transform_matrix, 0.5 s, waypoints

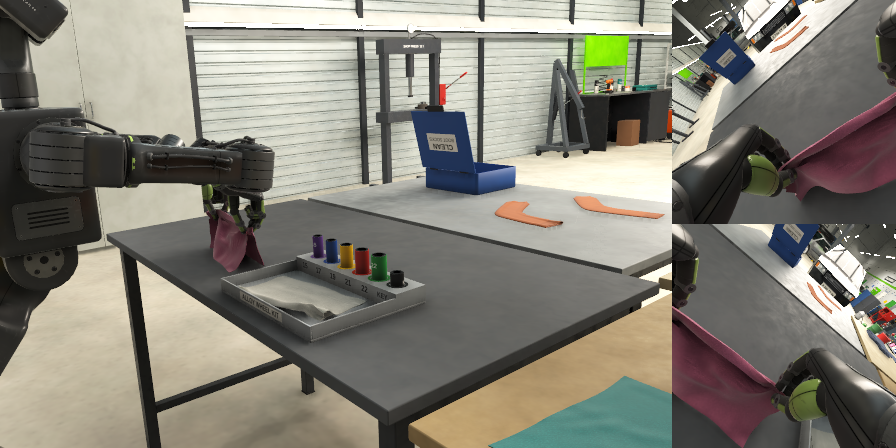R 492 74 100, 1 0 -100, 100 -3 1, 0, tips 19 38 125, 21 54 124, 4 52 123, -10 40 66, -21 39 59. L 504 277 100, 3 -1 -100, -100 5 -3, 0, tips 19 -39 125, 21 -54 125, 4 -51 122, -10 -40 66, -21 -39 60. Base. Camera -140 -1215 439, 56 80 -23, 81 -58 -5
right matrix: 0.030 0.999 0.012 0.492 1.000 -0.030 -0.003 0.074 -0.003 0.012 -1.000 0.100; gripper: 0.000; thumb: 0.019 0.038 0.125; index: 0.021 0.054 0.124; middle: 0.004 0.052 0.123; ring: -0.010 0.040 0.066; little: -0.021 0.039 0.059
left matrix: -0.048 -0.998 0.027 0.504 -0.999 0.048 -0.007 0.277 0.006 -0.028 -1.000 0.100; gripper: 0.000; thumb: 0.019 -0.039 0.125; index: 0.021 -0.054 0.125; middle: 0.004 -0.051 0.122; ring: -0.010 -0.040 0.066; little: -0.021 -0.039 0.060
base: 0.000 0.000 0.000

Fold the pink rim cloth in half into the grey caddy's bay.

right matrix: 0.030 0.999 0.012 0.490 1.000 -0.030 -0.003 0.053 -0.003 0.012 -1.000 0.187; thumb: 0.019 0.042 0.124; index: 0.021 0.050 0.123; middle: 0.005 0.050 0.122; little: -0.022 0.039 0.059
left matrix: -0.048 -0.998 0.028 0.501 -0.999 0.047 -0.007 0.257 0.006 -0.028 -1.000 0.186; thumb: 0.019 -0.042 0.124; index: 0.021 -0.050 0.123; middle: 0.005 -0.050 0.122; ring: -0.010 -0.040 0.065
